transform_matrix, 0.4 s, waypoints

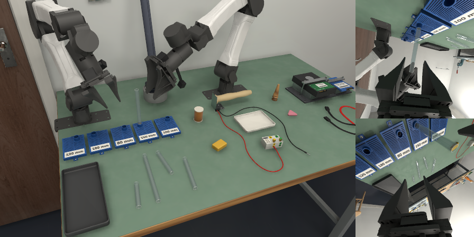R 220 -199 157, 46 31 -83, 4 93 37, 42. L 163 -57 125, 24 -84 -49, 96 27 1, 45. Camera 934 -261 618, -74 29 -60, 35 94 2
right matrix: -0.886 0.036 0.462 0.220 0.201 0.928 0.313 -0.199 -0.418 0.370 -0.830 0.157; gripper: 0.042
left matrix: -0.129 0.963 0.237 0.163 0.476 0.270 -0.837 -0.057 -0.870 0.005 -0.493 0.125; gripper: 0.045

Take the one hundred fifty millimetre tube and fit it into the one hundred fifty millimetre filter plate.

right matrix: -0.887 0.035 0.461 0.220 0.200 0.928 0.313 -0.199 -0.417 0.370 -0.830 0.157
left matrix: -0.131 0.963 0.236 0.159 0.483 0.270 -0.833 -0.042 -0.866 0.005 -0.500 0.134
